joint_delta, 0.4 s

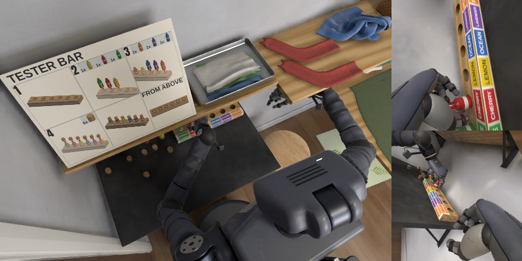R joints 1 52 6 81 118 -74 -73, 469 -386 73, 16 50 -85, 52 69 50, 10, tips 15 29 124, 15 65 125, 6 43 74, -10 40 66, -21 39 60. L joints 33 6 -52 97 -5 -73 -12, 577 -14 56, 52 40 -76, -59 81 2, 22, tips 15 -21 124, 16 -72 125, 6 -43 73, -10 -41 62, -22 -40 57. Torso joints 671. Base. Camera 98 219 1085, 38 -20 -90, -47 -88 0

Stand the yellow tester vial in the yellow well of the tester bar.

Rt500501500i500499500m500500499l500500500 L500499500502500498500501t500500500i500500500m501500501r500501504l501500502 B500500500
